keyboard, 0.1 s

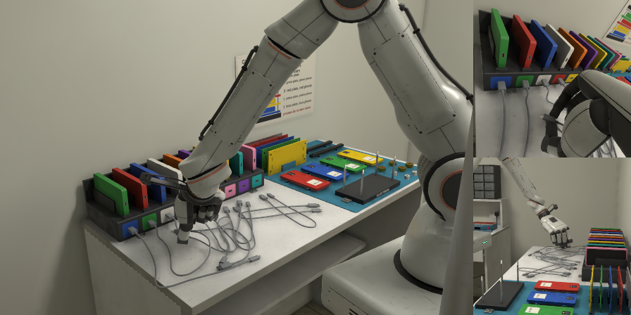R -140 544 959, -22 97 8, 2 -8 100, 0, tips 24 52 155, 26 80 157, 9 64 90, -14 60 81, -31 59 73. Base. Camera 572, -1 34 94, 100 2 0

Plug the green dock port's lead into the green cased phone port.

> a1 r6 s2 k3 e2 j1
